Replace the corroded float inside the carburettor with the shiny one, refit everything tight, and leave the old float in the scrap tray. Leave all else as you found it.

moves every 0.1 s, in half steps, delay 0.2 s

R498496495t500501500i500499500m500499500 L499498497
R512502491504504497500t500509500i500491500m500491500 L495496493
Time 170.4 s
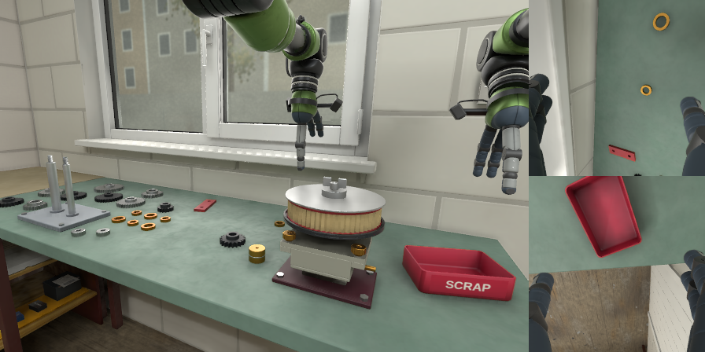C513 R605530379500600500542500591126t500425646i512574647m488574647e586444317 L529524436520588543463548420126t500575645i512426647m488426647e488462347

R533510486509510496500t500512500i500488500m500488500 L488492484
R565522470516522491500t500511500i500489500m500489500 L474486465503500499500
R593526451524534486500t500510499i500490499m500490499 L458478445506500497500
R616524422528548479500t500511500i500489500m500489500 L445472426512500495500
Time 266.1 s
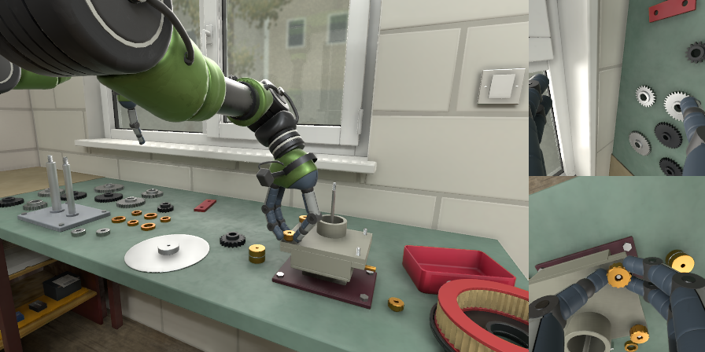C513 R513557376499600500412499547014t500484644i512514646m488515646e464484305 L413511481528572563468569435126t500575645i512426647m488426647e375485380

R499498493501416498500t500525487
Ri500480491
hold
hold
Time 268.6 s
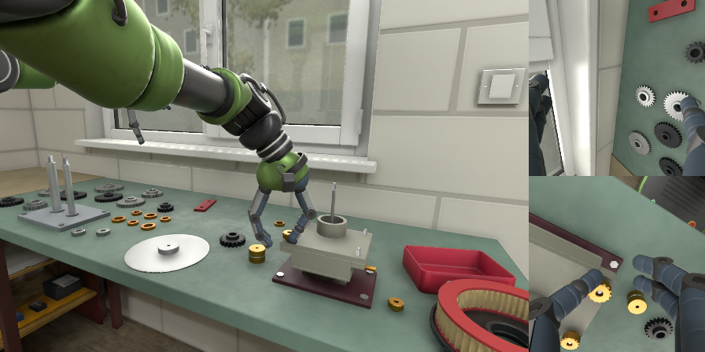C513 R509557372500600499401500487032t500474645i512524647m488524646e460481292 L413511481528572563468569435126t500575645i512426647m488426647e376485380

R447500517t500506499
R450498484t500508499
R461498458t500509499
R487498445t500508499
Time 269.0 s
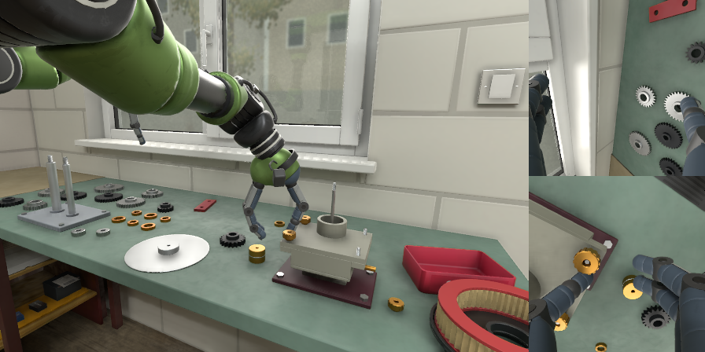C513 R504557380500600500401500486038t500468646i512524647m488524646e464482296 L413512482528573563468569435126t500575645i512426647m488426647e376485380

R511500442t500505499
R535502462
R547500489t500499500
R543500517t500497500
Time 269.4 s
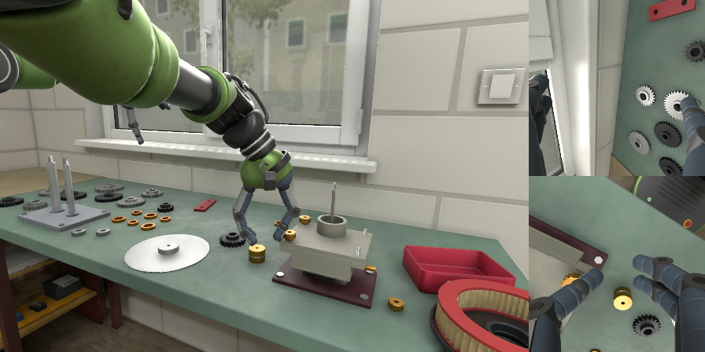C513 R502557372500600500401500486029t500478645i512524647m488524646e463480289 L413511481528572563468569435126t500575645i512426647m488426647e375485380

R532498538t500495501
R508498552t500494501
R484498558t500496501
R460500540t500503500
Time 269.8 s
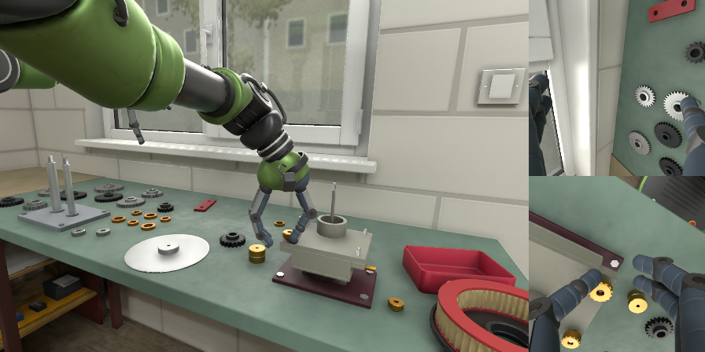C513 R509557373500600499401500487033t500473645i512524647m488524646e460481292 L413511481528572563468569435126t500575645i512426647m488426647e376485380

R447498514t500507499
R450498484t500509499
R461498458t500509498
R487498445t500507499
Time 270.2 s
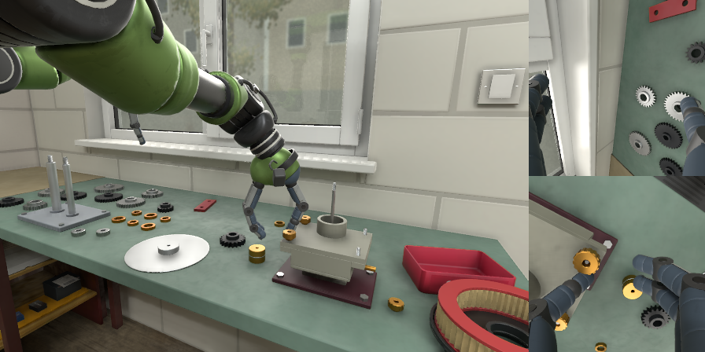C513 R504557380500600500401500486038t500469646i512524647m488524646e464482296 L413512482528573563468569435126t500575645i512426647m488426647e376485380

R511500442
R535500465
R547500489t500498500
R543500517t500497500
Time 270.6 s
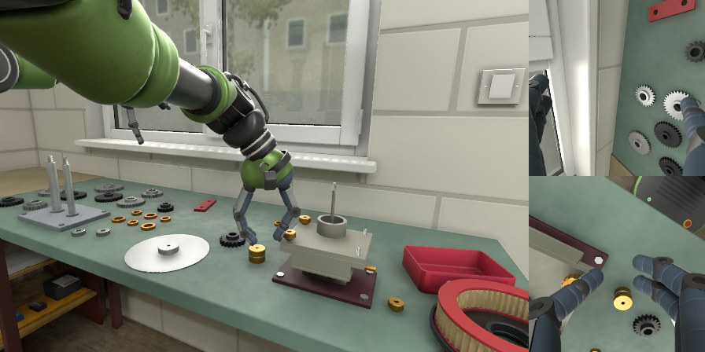C513 R503557371500600500401500486029t500478645i512524647m488524646e461480289 L413511481528572563468569435126t500575645i512426647m488426647e375485380

R530498537t500495501
R506498551t500494501
R484496558t500495501
R461498542
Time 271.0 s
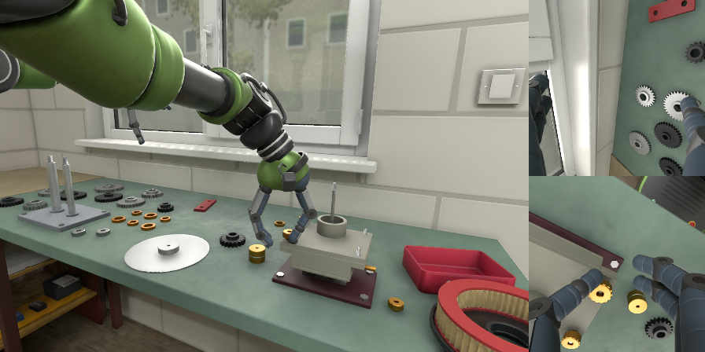C513 R509557372500600499401500487033t500474646i512524647m488524646e460481292 L413511481528572563468569435126t500575645i512426647m488426647e376485380

R447498517t500507499
R449498485t500509499
R461498458t500510498
R487498445t500508499
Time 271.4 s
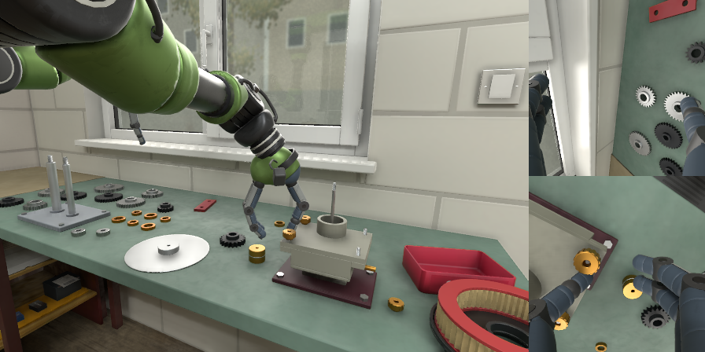C513 R503556380500600500401500486037t500470646i512524647m488524646e465482295 L413512482528573563468569435126t500575645i512426647m488426647e376485380

R511500442t500506499
R534500464t500502500
R545500488t500499500
R543500517t500497500
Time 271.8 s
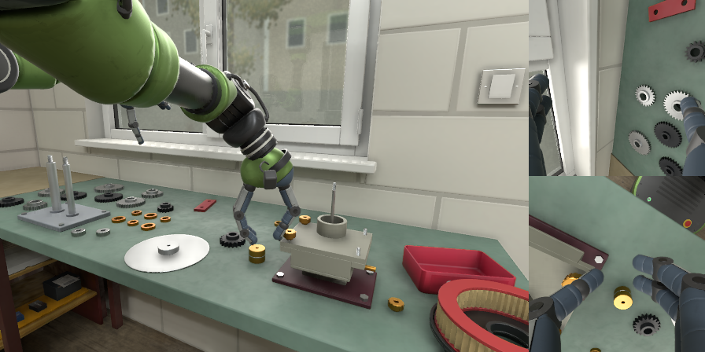C513 R503556371500600500401500486028t500479645i512524647m488524646e461480289 L413511481528572563468569435126t500575645i512426647m488426647e375485380

R532500538t500495501
R508498552t500493502
R485498556t500495501
R462498540t500501500
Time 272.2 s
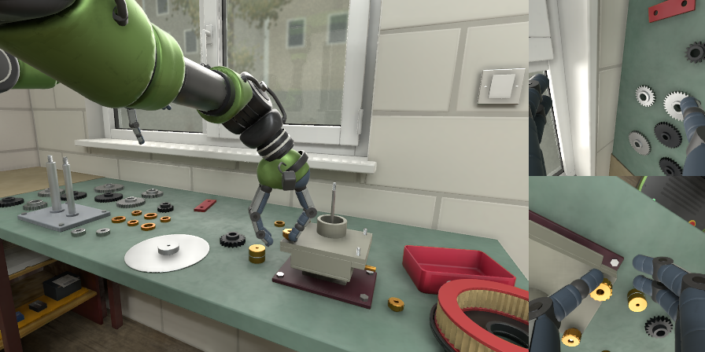C513 R509556373500600499401500487032t500475645i512524647m488524646e460481292 L413511481528572563468569435126t500575645i512426647m488426647e376485380

R448500515t500505499
R450498484t500508499
R461498458t500509498
R485498444t500509498
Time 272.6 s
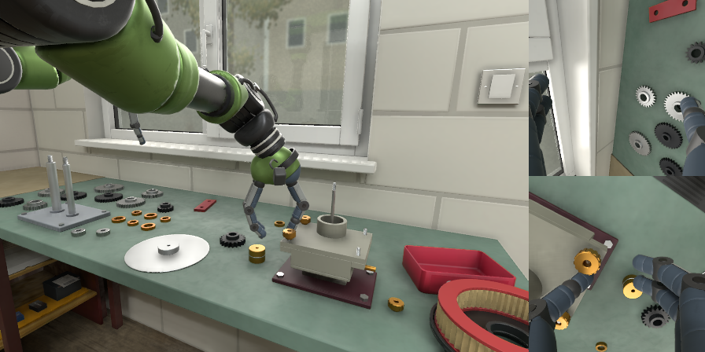C513 R503556380500600500401500486038t500469646i512524647m488524646e464482295 L413512482528573563468569435126t500575645i512426647m488426647e376485380

R511500440t500506499
R535500462
R545500488t500499501
R543500517t500497501
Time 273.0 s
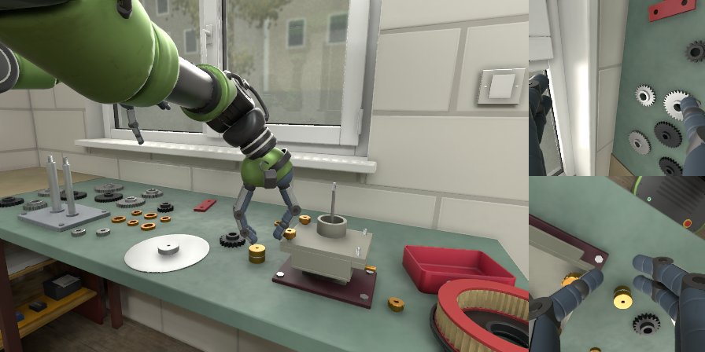C513 R502556372500600500401500486029t500478645i512524647m488524646e463480289 L413511481528572563468569435126t500575645i512426647m488426647e375485380

R533500535t500495501
R532498538t500494501
R531496531t500495501
R523498517
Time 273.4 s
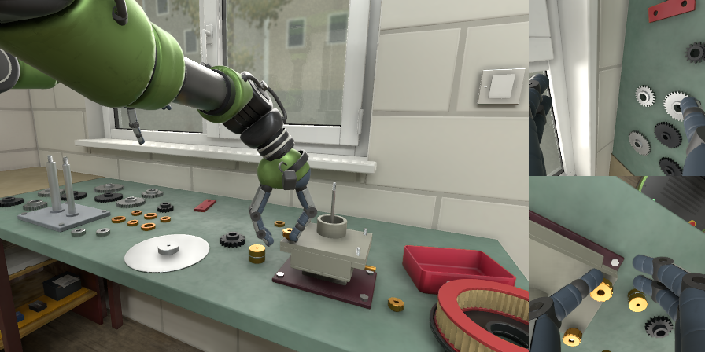C513 R510556374500600499401500486034t500473646i512524647m488524646e460482294 L413511481528572563468569435126t500575645i512426647m488426647e376485380

R511498506t500501500
hold
Rt500502499
hold
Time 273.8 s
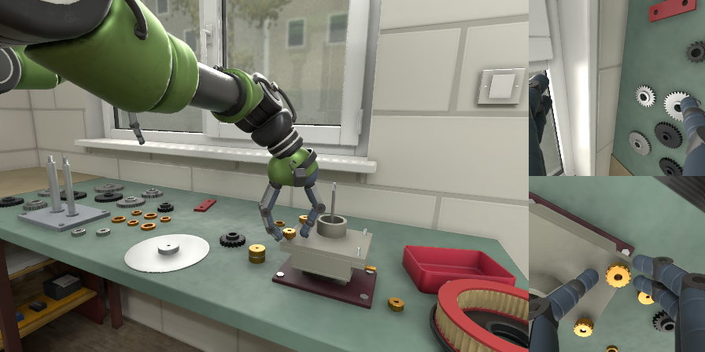C513 R513556377500600500401500486034t500473646i512524647m488524646e460482297 L413512482528572563468569435126t500575645i512426647m488426647e376485380

Rt500501500
R494500499
R481502497
R469502503
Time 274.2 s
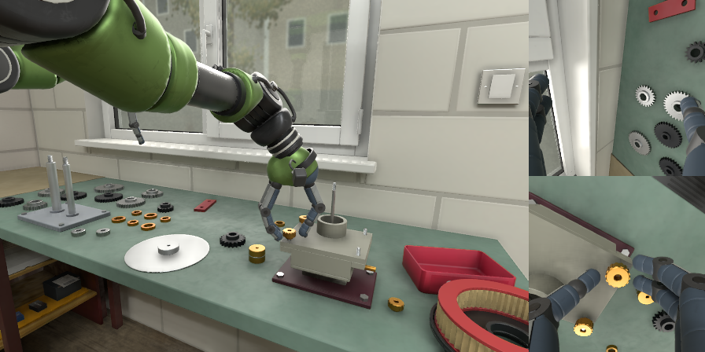C513 R513556376500600500401500486032t500474645i512524647m488524646e460482297 L413511481528572563468569435126t500575645i512426647m488426647e375485380

R464500516
R460498523
R450500516t500505499
R448500494t500508498
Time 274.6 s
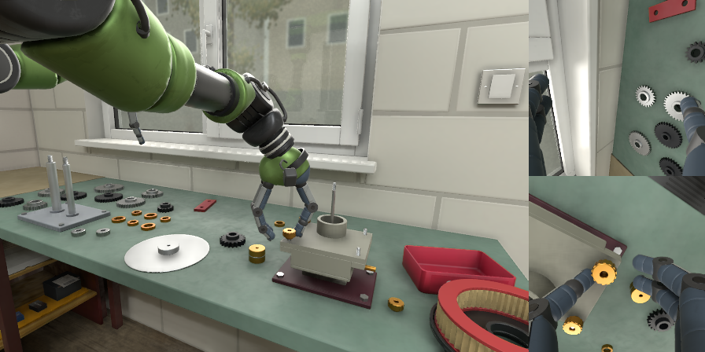C513 R509556378500600500401500486038t500469647i512524647m488524646e462482296 L413511481528572563468569435126t500575645i512426647m488426647e376485380

R456500469t500510498
R475500450500500500500t500509498
R501500441
R525500454
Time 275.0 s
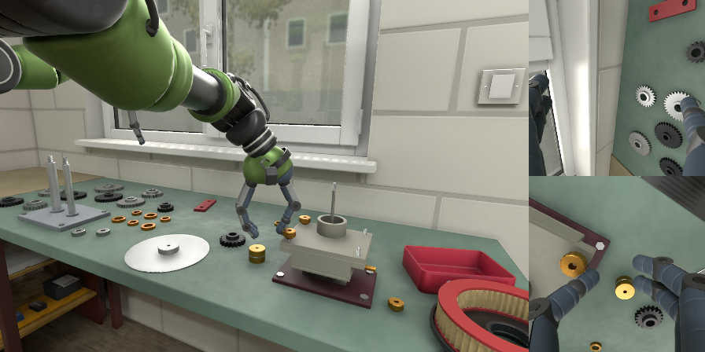C513 R501556378500600500401500485031t500476645i512524647m488524646e465482294 L413512482528572563468569435126t500575645i512426647m488426647e375485380

R543500476t500498500
R546500503t500497501
R539500528t500496501
R533498539
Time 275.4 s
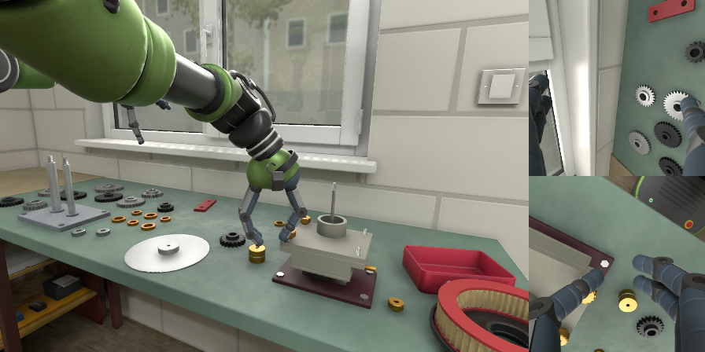C513 R506556371500600500401500486028t500479644i512524647m488524646e460480290 L413511481528572563468569435126t500575645i512426647m488426647e376485380

R533498535t500495501
R528498524
R518498510
Rt500501500
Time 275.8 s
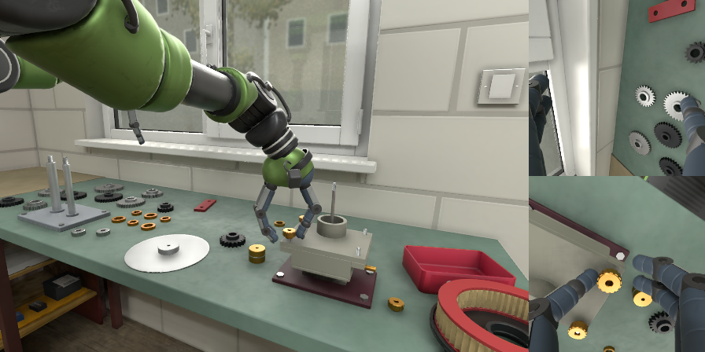C513 R512556376500600500401500486034t500473646i512524647m488524646e460482296 L413511481528572563468569435126t500575645i512426647m488426647e376485380

Rt500502500
R499498497
hold
R500500500500506500500t500504500i500496500m500496500
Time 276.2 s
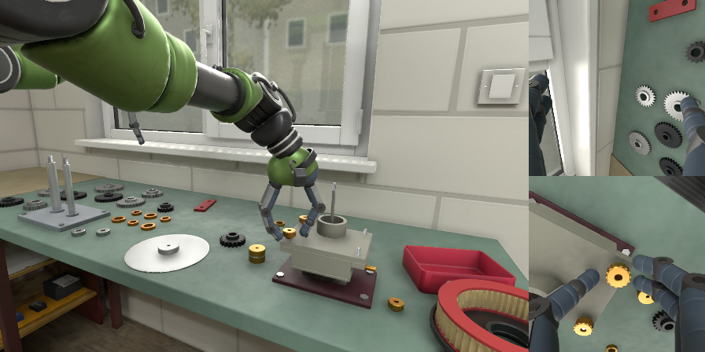C513 R513556376500600500401500486032t500474646i512524647m488524646e460482297 L413511481528572563468569435126t500575645i512426647m488426647e375485380

R500502500500538500500t500505500i500495500
R498502499500570500500t500505500m500496500
R499500497500566500500t500505500i500495500m500496500
R499500497500542500500t500505500i500495500m500496500
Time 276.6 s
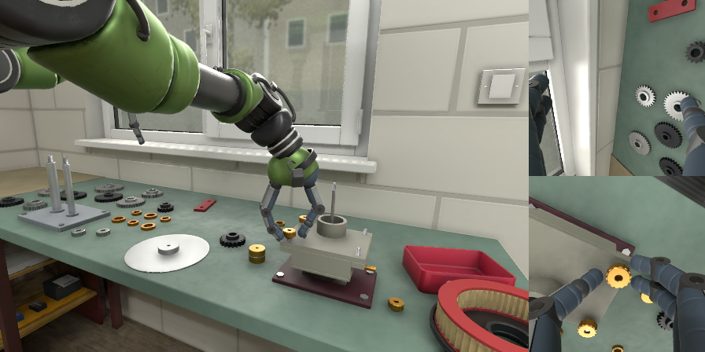C513 R513556376500600500400500496026t500478646i512521647m488521646e461483298 L413511481528572563468569435126t500575645i512426647m488426647e376485380

Rt500505500i500495500m500496500
Rt500501500i500495500m500496500
Ri500501500m500496500
Rt500505498i500497499m500498499
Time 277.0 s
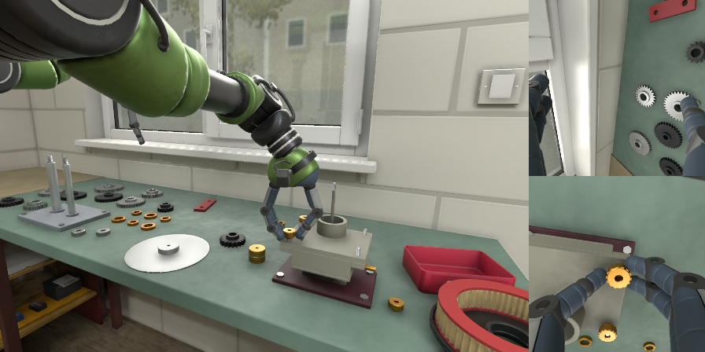C513 R513556376500600500402500521018t500482646i512516647m488517647e463484301 L413511481528572563468569435126t500575645i512426647m488426647e376485380

Rt500510496i500495497m500496498
R500498500500496500500i500494498m500496498
R500498500500478500500t500509497
R498496499500458500500m500495499
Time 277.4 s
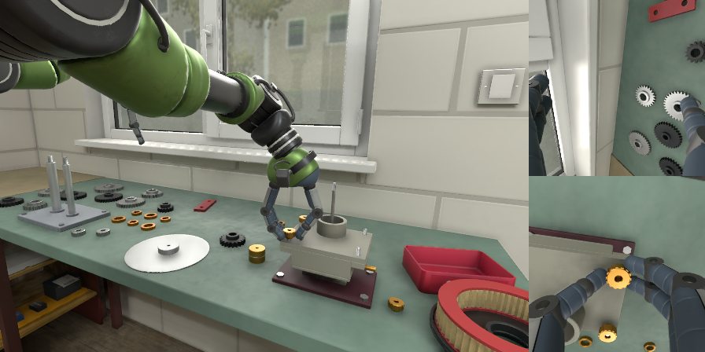C513 R513556376500600500402500520016t500483645i512516646m488516646e463484301 L413511481528572563468569435126t500575645i512426647m488426647e376485380

R498494499500450500500
R498494499501452498500i500494498
R498492499501462498500t500509497i500493498m500494498
R498488499501470498500t500510496m500493497
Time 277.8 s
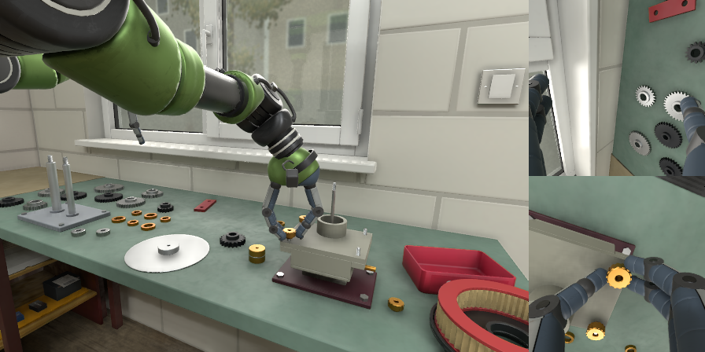C513 R513556376499600500400499500016t500483645i512516646m488516647e462483299 L413511481528572563468569435126t500575645i512426647m488426647e376485380

R498486499500476500500t500511496i500492497
R498484499500480500500m500493497
R498484499502482501500
R499482497503482499500
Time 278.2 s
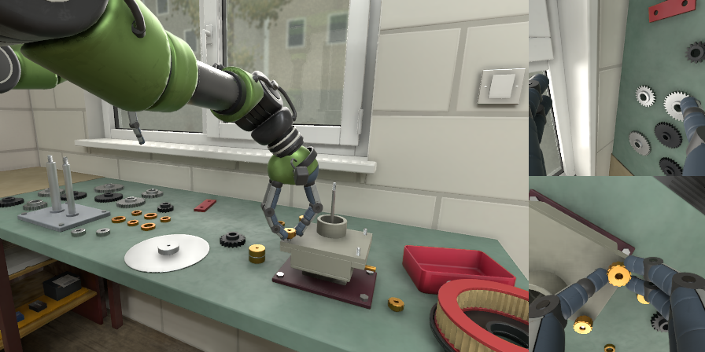C513 R513555376500600500402500482015t500484645i512516647m488516646e460482297 L413511481528572563468569435126t500575645i512426647m488426647e376485380

R499480497501482498500
R497484496500484500500t500506498m500496499
Ri500496499
Rt500501500i500497500m500498500
